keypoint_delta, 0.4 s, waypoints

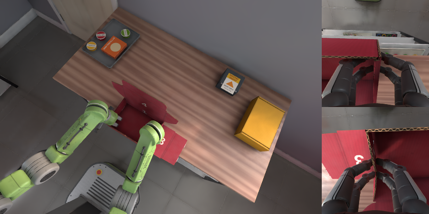R 29 901 134, 7 99 11, -85 0 52, 0, tips 19 -6 146, 18 6 146, -18 7 146, -18 -6 146. L -192 915 225, 6 99 14, -86 -1 51, 4, tips 18 11 141, 18 -9 141, -18 -9 141, -18 11 141. Base. Camera 947, 7 95 31, 100 -7 0

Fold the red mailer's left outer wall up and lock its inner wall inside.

R500502501500501500500501500t501527483i499464475m498467478r498534477 L500506503495501500502501495t500503500i500498500m500498500r500503500
